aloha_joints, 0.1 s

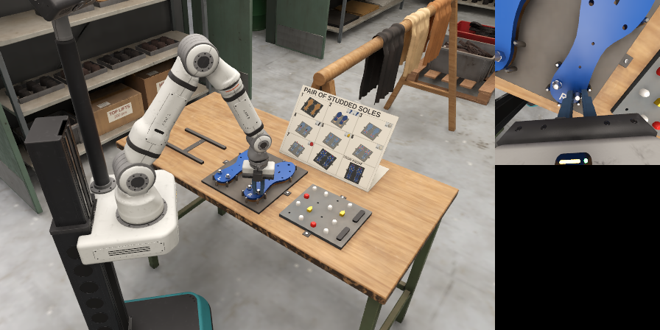R joints -13 29 126 0 24 -61, 467 94 36, 1 0 -100, 96 -28 1, 15. Torso joints 552. Base. Camera 228 -1059 1022, 14 79 -59, 99 -17 0
[-0.228, 0.508, 2.205, 0.001, 0.419, -1.065, 0.14, 0.552, 0.000, 0.000, 0.000]

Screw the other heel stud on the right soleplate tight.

[-0.227, 0.507, 2.208, 0.005, 0.412, -0.520, 0.00, 0.552, 0.000, 0.000, 0.000]
